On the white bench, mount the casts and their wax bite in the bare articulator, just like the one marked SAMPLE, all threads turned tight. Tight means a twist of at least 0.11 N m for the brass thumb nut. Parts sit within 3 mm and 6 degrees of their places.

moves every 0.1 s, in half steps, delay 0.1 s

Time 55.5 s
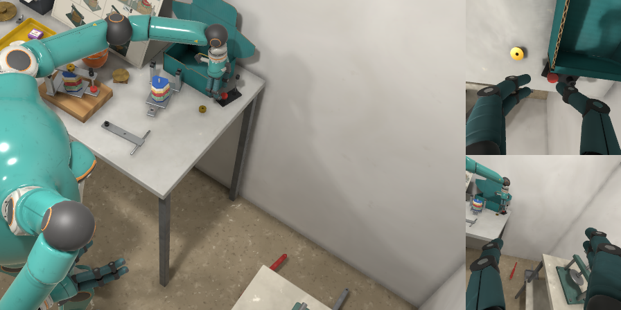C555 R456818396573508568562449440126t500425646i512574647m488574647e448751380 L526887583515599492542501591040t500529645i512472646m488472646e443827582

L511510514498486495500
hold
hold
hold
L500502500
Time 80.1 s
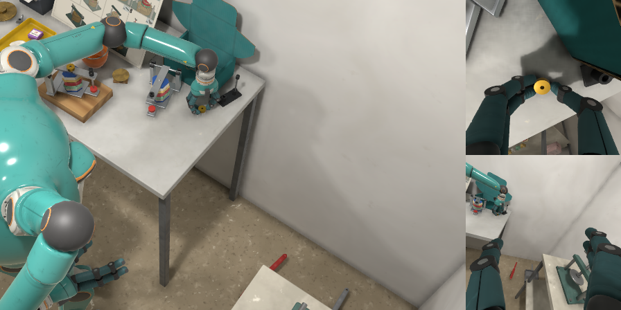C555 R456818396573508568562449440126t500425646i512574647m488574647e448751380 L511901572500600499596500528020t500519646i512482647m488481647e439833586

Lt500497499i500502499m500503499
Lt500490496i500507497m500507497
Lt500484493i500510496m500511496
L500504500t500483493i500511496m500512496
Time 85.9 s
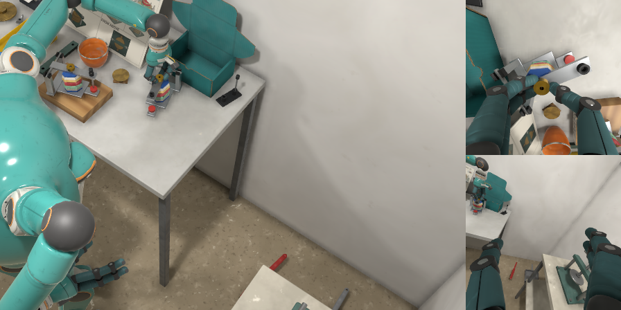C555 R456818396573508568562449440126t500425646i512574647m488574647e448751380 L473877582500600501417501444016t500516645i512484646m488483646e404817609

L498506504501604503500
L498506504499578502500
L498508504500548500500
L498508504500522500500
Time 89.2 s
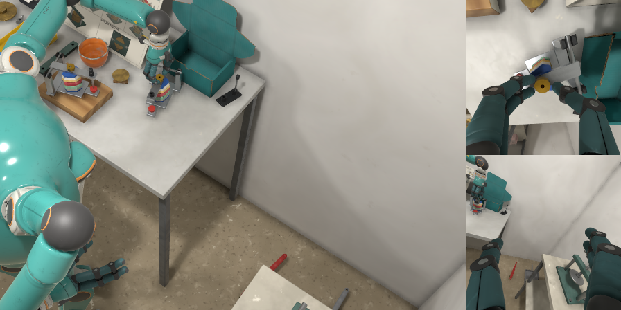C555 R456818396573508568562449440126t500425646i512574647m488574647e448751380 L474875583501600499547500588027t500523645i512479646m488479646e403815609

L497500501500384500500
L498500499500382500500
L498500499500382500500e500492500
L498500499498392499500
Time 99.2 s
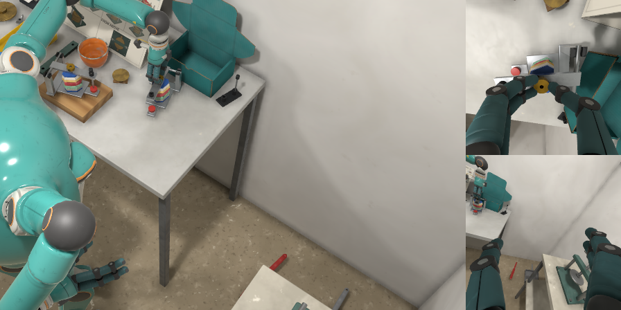C555 R456818396573508568562449440126t500425646i512574647m488574647e448751380 L474876583501600499560500580015t500516645i512484645m488483646e404816609

L499504497499620502500
L499506497502620501500
L499506497502620501500e503498499
L496504498502620501500
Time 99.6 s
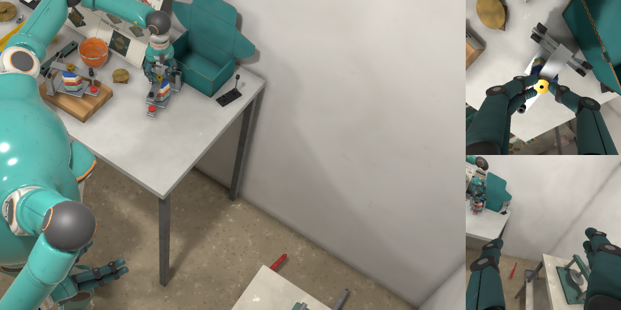C555 R456818396573508568561449440126t500425646i512574647m488574647e448751380 L474876582500600499600500505015t500516645i512484645m488483646e404816609

L496504498501620503500
L496506498501620503500
L498506499502620501500
L498506499502620501500
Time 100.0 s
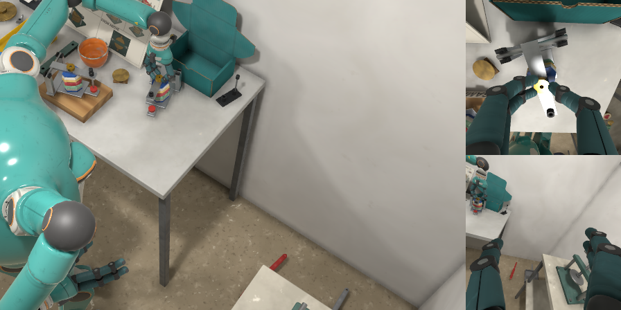C555 R456818396573508568562449440126t500425646i512574647m488574647e448751380 L474876582499600500568500426015t500516645i512484645m488483646e405817609

L496506500501620503500
L497504501501620503500
L497504501501620503500
L497506503500620500500e496496500
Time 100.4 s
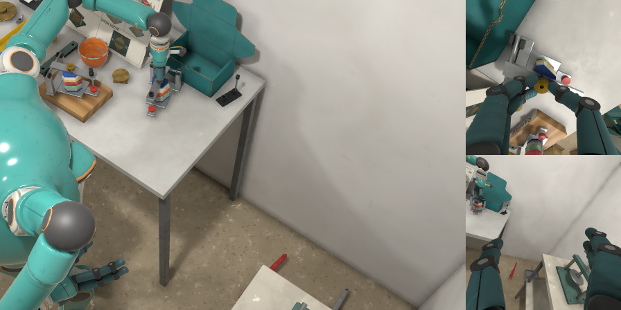C555 R456818396573508568562449440126t500425646i512574647m488574647e448751380 L474876582499600501486500401015t500516645i512484645m488483646e405817609

L497506503500620500500
L498504504502620501500
L499506502501620503500
L499506502502620501500
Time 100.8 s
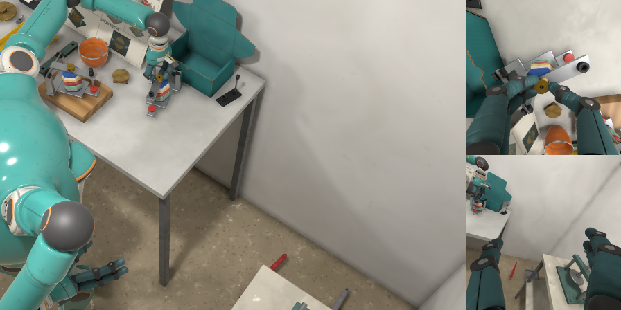C555 R456818396573508568562449440126t500425646i512574647m488574647e448751380 L473876582500600501415500448015t500516645i512484645m488483646e404817609

L499504502500614500500
L501504503500584500500
L502506501500550500500
L502504501500522500500
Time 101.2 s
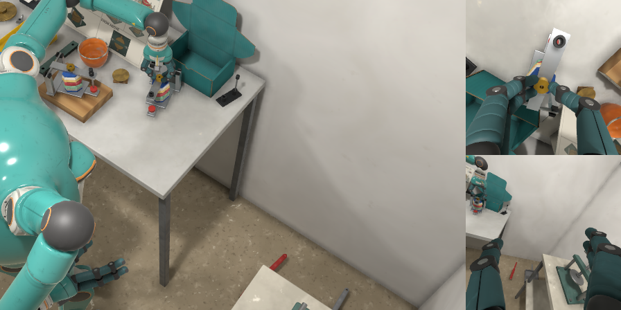C555 R456818396573508568561449440126t500425646i512574647m488574647e448751380 L473876582501600501400501507015t500516645i512484645m488483646e403817609

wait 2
Lt500485494i500510497m500513496
L501502498500498500500t500495498i500503499m500504499
L501502498500494500500t500501500i500499500m500499500
L502502501500486500500t500502500i500498500m500498500
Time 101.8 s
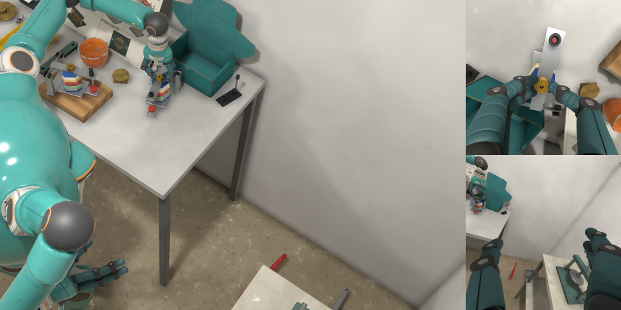C555 R456818396573508568561449440126t500425646i512574647m488574647e448751380 L473876582501600501400501509017t500517645i512484646m488483646e403817609

L500500500500466500500t500503500i500497500m500497500
L500500500500442500500
L501500498500414500500e504494500
L501500498498394499500t500502500
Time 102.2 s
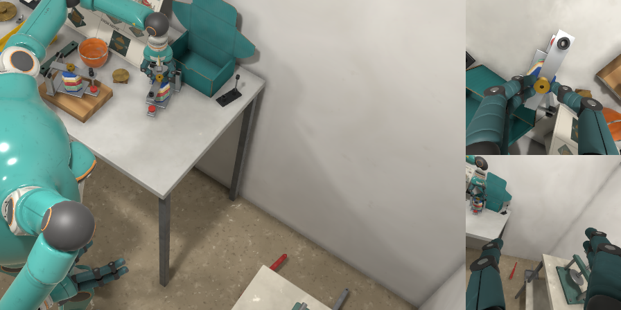C555 R456818396573508568561449440126t500425646i512574647m488574647e448751380 L473876582500600501403501477023t500520645i512481646m488480646e404817609

L501500498498386499500t500502500
L501498498498384499500
L501500498500382500500i500499501
L503500499500382500500
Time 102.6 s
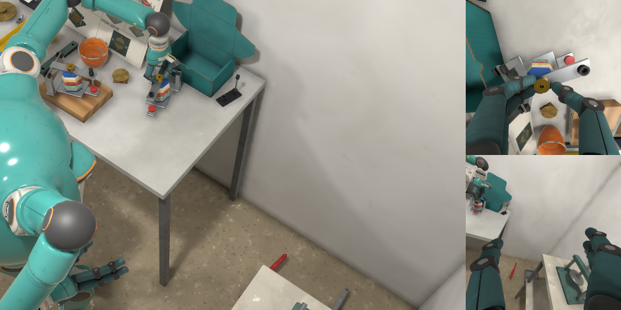C555 R456818396573508568561448440126t500425646i512574647m488574647e448751380 L473876582499600501453500412025t500522645i512480646m488479646e405817609

L503500499498384499500i500499501e501494498
L502500501498384499500
L501500503500384500500m500499500
L500504500500384500500
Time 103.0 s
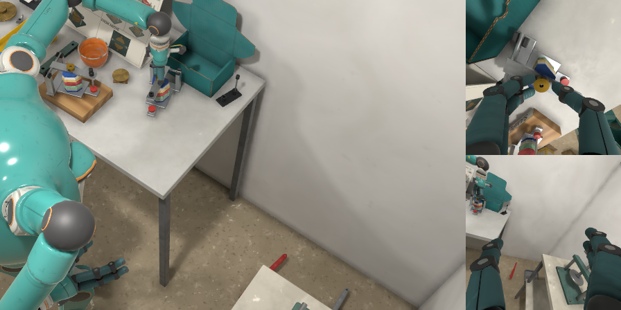C555 R456818396573508568561448440126t500425646i512574647m488574647e448751380 L474876582499600500537500407026t500522645i512479647m488479646e405816609

L502500501501382498500t500501500
L501500503499382497500
L501500503498384499500i500499500
L501500503498384499500e500492500
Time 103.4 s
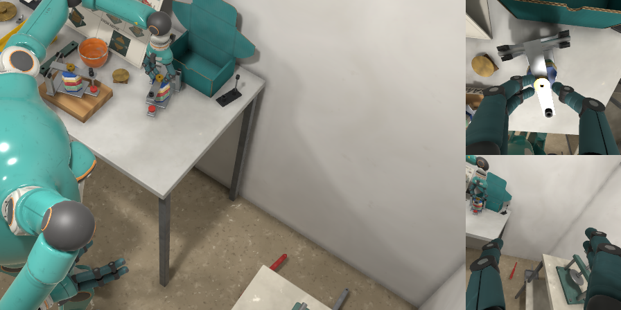C555 R456818396573508568561449440126t500425646i512574647m488574647e448751380 L474876582500600499595500468027t500523645i512479647m488478646e404816609

L502500501500384500500
L499500502500382500500
L497500501498382499500
L497500501498384499500
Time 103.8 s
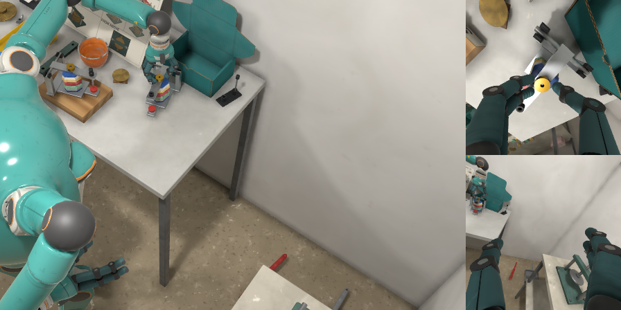C555 R456818396573508568561449440126t500425646i512574647m488574647e448751380 L474876582500600499586500551027t500523645i512478647m488478646e404815609

L497500501500384500500
L499500502500382500500
L497502501498382499500e496492500
L497502501498384499500
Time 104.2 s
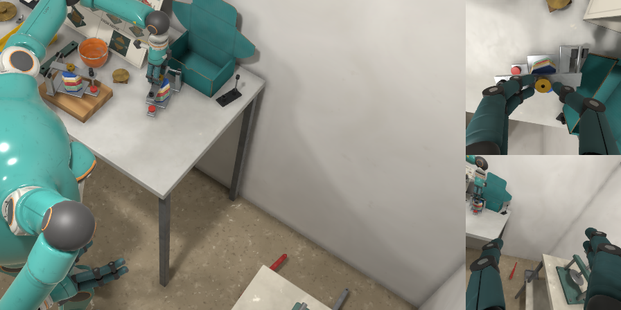C555 R456818396573508568561449440126t500425646i512574647m488574647e448751380 L474876583501600500516500599027t500523645i512478647m488478646e403815609

L498500499500384500500
L499500497500392500500
L500500500501432498500
L500498500500474500500
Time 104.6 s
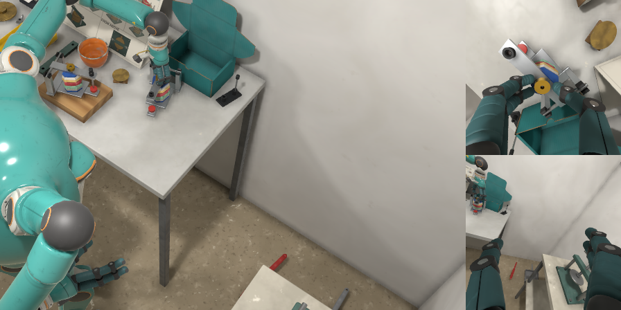C555 R456818396573508568562449440126t500425646i512574647m488574647e448751380 L473876582501600501441500581027t500523645i512478647m488478646e403814609

L500500500
hold
Lt500496500i500505500m500504500
Lt500495500m500505500
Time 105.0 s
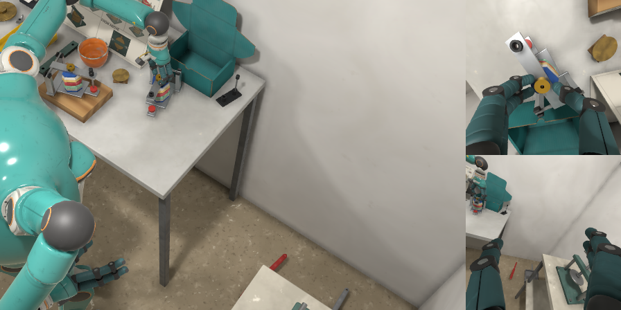C555 R456818396573508568561449440126t500425646i512574647m488574647e448751380 L473876583501600501437500578027t500523645i512478647m488478646e403815609

Li500505500
Lt500495500i500505500m500505500
Lt500501500i500506500m500499500
Lt500497499i500503499m500503499
Lt500489496i500508497m500509497
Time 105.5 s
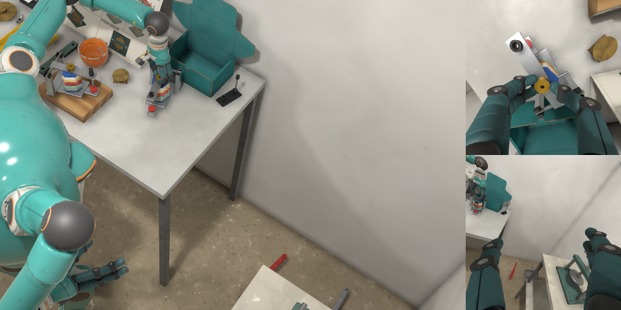C555 R456818396573508568562449440126t500425646i512574647m488574647e448751380 L473876583501600501437500578018t500518645i512484647m488483646e403815609

Lt500483493i500511495m500512495
L500500500501502498500t500485494m500511496
L500502500501510498500t500485494i500511496m500512496
L500506500500526500500
L500506500499564502500
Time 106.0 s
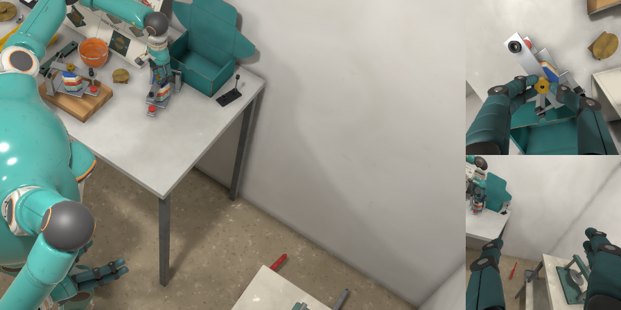C555 R456818396573508568561449440126t500425646i512574647m488574647e448751380 L473876583502600501445500583016t500517645i512485646m488484646e403815609

L500504500499600502500t500484493i500512495
L499504502501616503500t500482492i500514494m500513495
L500504500502618501500t500480491i500515494m500515495
L500504500502618501500t500479491i500516494m500516494e500498500
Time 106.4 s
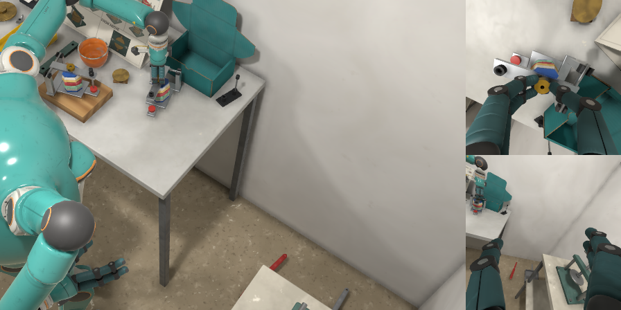C555 R456818396573508568562449440126t500425646i512574647m488574647e448751380 L473876583501600500520500598016t500517645i512485646m488484646e403816609

L500504500502620501500
L502504501501620503500
L500504500501620503500
L500504500501620503500
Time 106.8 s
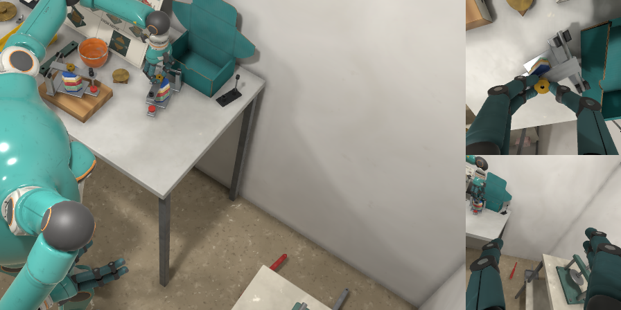C555 R456818396573508568562449440126t500425646i512574647m488574647e448751380 L474876583500600499588500547015t500517645i512485646m488484646e404816609

L500504500502620501500
L500504500500620500500
L498504499500620500500
L498504499502620501500e504498500
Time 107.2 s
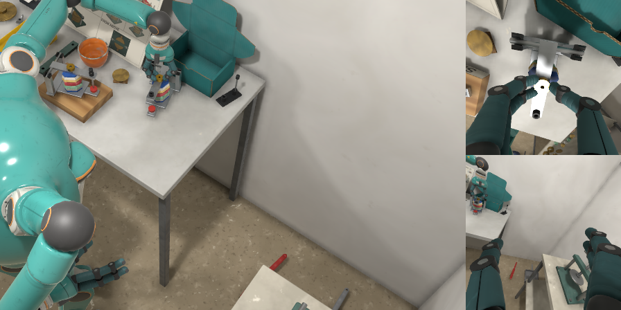C555 R456818396573508568562449440126t500425646i512574647m488574647e448751380 L474876582500600499592500462015t500517645i512485646m488484646e404817609

L498506499502620501500
L498504499501620503500
L498504499501620503500
L498506499502620501500
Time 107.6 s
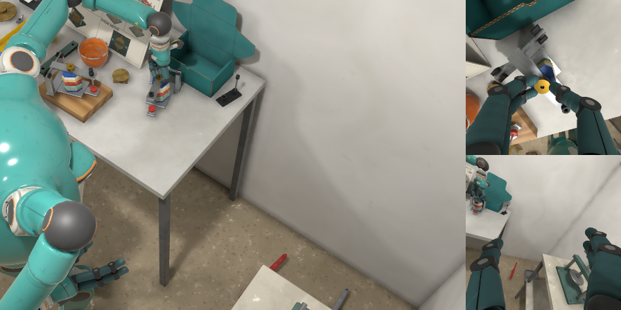C555 R456818396573508568561449440126t500425646i512574647m488574647e448751380 L474876582499600500529500404015t500517645i512485646m488484646e405817609

L498504499502620501500
L497504501502618501500
L497506501501618503500e498496499
L499504502501620503500
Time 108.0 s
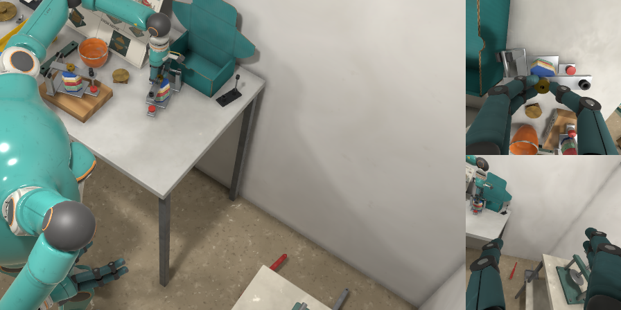C555 R456818396573508568561448440126t500425646i512574647m488574647e448751380 L473877582499600501446501416015t500517645i512485646m488484646e405817609

L499504502499620502500
L499506502500620500500
L499504502502614501500
L499504502502584501500
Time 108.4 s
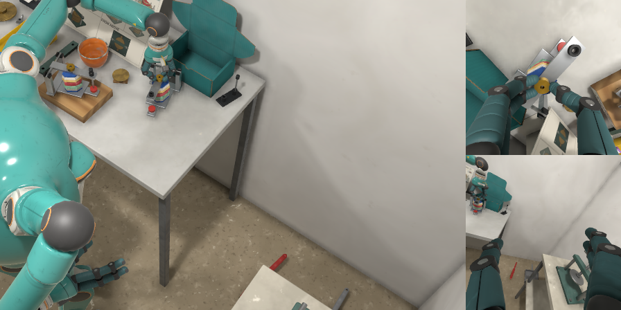C555 R456818396573508568562449440126t500425646i512574647m488574647e448751380 L473877582500600501401501488015t500517645i512485646m488484646e404817609

L500504500500548500500
L500504500500522500500
hold
hold
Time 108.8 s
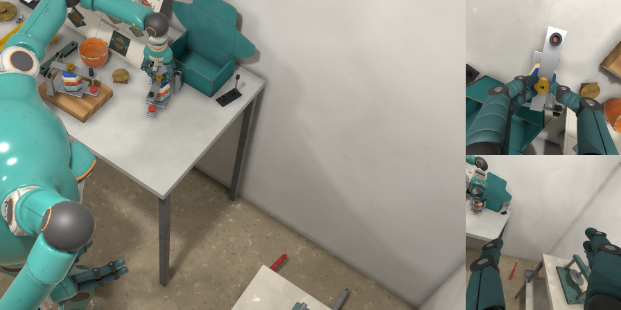C555 R456818396573508568561449440126t500425646i512574647m488574647e448751380 L473877582501600501401501511015t500517645i512485646m488484646e404817609

L500504500499498502500t500484493i500512495m500512496
L500502500499496502500t500495498i500504499m500504499
L500502500500492500500t500501500i500499500m500499500
L500502500500486500500t500502500i500498500m500498500
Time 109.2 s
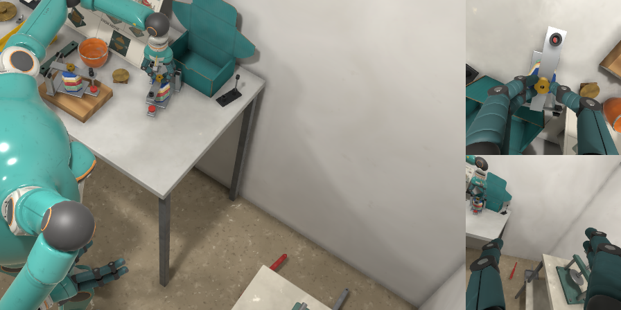C555 R456818396573508568562449440126t500425646i512574647m488574647e448751380 L473876582500600501400500509017t500518645i512484647m488483646e404817609

L500500500500466500500t500503500i500497500m500497500
L500498500500440500500i500497500m500497500
L500498500498414499500t500502500
L500498500498394499500m500499500e500492500
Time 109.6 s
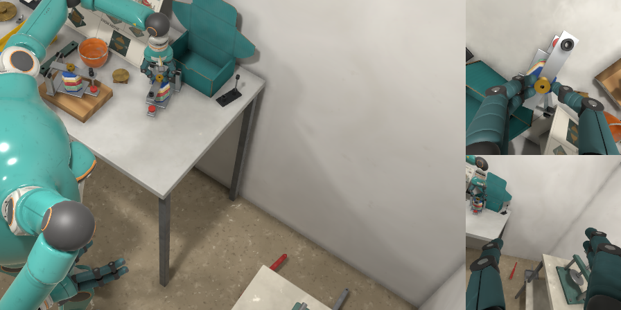C555 R456818396573508568561449440126t500425646i512574647m488574647e448751380 L473876582500600501405500468024t500521645i512481647m488480646e404817609

L500500500500384500500i500498500
L501500498500382500500t500501500
L502500496498384499500m500499500
L503500499499384497500i500499500
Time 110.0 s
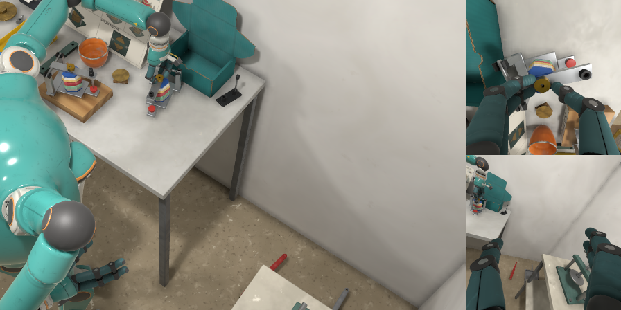C555 R456818396573508568561449440126t500425646i512574647m488574647e448751380 L473876582499600500463500407026t500522645i512479647m488479646e405816609

L502500501500384500500
L502502501500384500500
L502500501500382500500e500494500
L502500501498382499500
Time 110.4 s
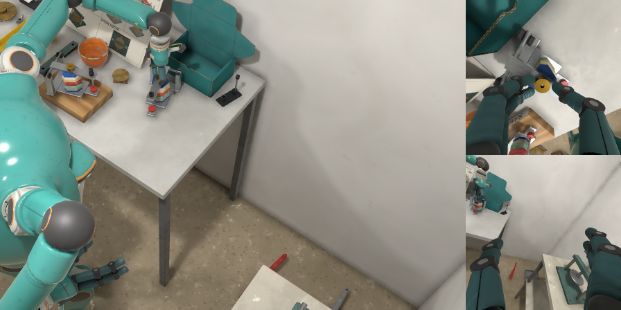C555 R456818396573508568562449440126t500425646i512574647m488574647e448751380 L474876582498600500547501412026t500522645i512479647m488479647e405816609

L502500501499382497500
L501502503500384500500
L501500503500384500500
L499500502498382499500
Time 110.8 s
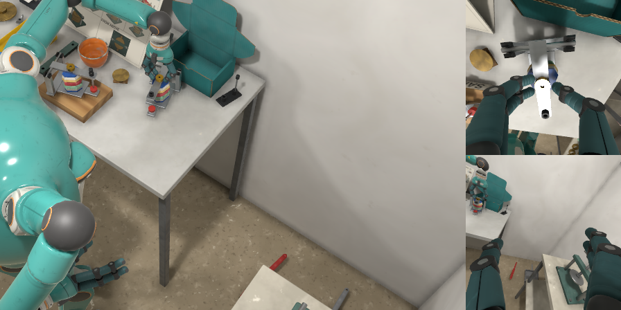C555 R456818396573508568561449440126t500425646i512574647m488574647e448751380 L474876582499600499598501478026t500522645i512479647m488479647e405816609

L499500502498382499500
L499500502500384500500e497492501
L499500502500384500500
L499500502500382500500
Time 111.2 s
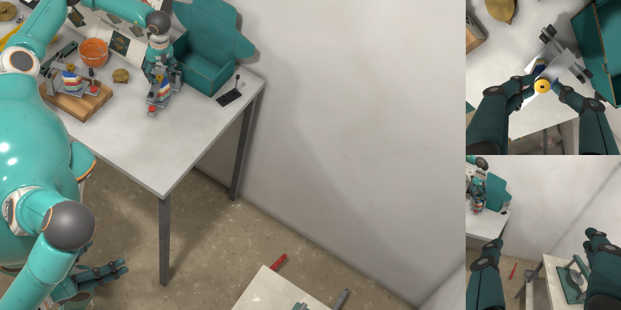C555 R456818396573508568562449440126t500425646i512574647m488574647e448751380 L474876583500600499580501560026t500522645i512479647m488479647e404815609

L499500502498382499500
L498500499499392497500
L498500499500432500500
L500500500500474500500
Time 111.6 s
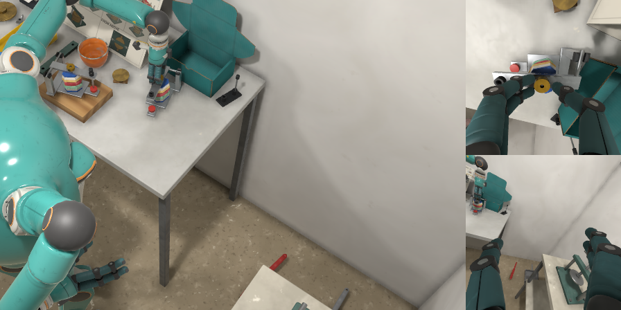C555 R456818396573508568561448440126t500425646i512574647m488574647e448751380 L474876583501600499520500598026t500522645i512479647m488479647e403815609

hold
hold
Lt500496500i500504500m500504500
Li500505500m500505500
Lt500496500i500505500
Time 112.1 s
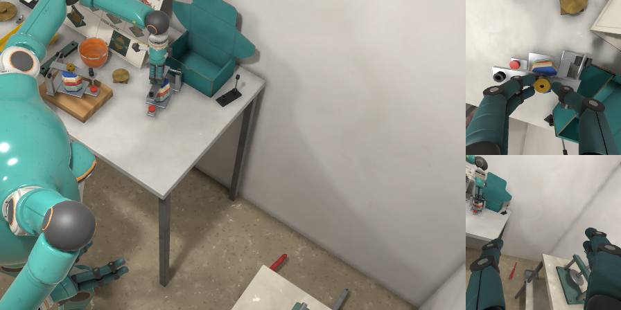C555 R456818396573508568561449440126t500425646i512574647m488574647e448751380 L474876583501600499517500598022t500520645i512481647m488481647e403815609

Lt500496500i500505500m500505500
Lt500499500i500501500m500501500
Lt500492497i500507497m500506498
Lt500485493i500513495m500512495
Lt500479490i500517493m500516493
L500500500500502500500t500481491
L500504500500512500500t500481492i500517493m500516494
L500506500500528500500
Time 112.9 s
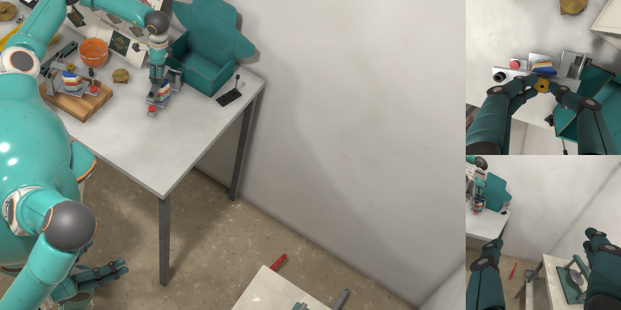C555 R456818396573508568561449440126t500425646i512574647m488574647e448751380 L474876583501600499519500598015t500516644i512484646m488484646e403815609

L500506500502564501500
L501506498501598503500e505498498
L501506498501616503500
L501506498499620502500
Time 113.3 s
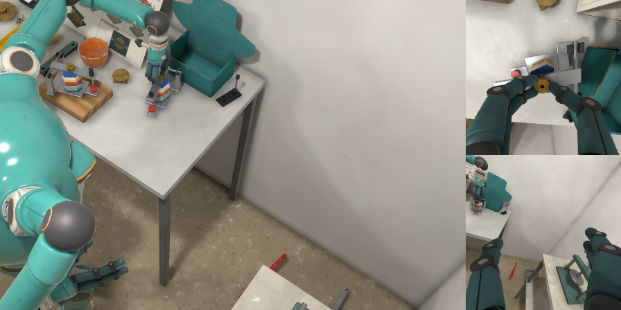C555 R456818396573508568561448440126t500425646i512574647m488574647e448751380 L474876583501600499567500575015t500517644i512484646m488484646e404815609

L499506497500620500500
L498506499502620501500
L498506499502622501500
L498506499501620503500
